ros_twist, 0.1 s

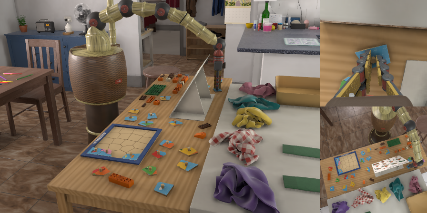R 720 406 30, 0 -1 -100, 47 -88 1, 10. Base. Camera 1700 -1389 725, -59 71 -38, 78 63 -3

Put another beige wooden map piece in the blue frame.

twist: {linear: {x: 0.000, y: 0.001, z: 0.044}, angular: {x: 0.00, y: 0.00, z: 0.00}}
gripper: {position: 0.000}
cmd_vel: {linear: {x: 0.000, y: 0.000}, angular: {z: 0.00}}
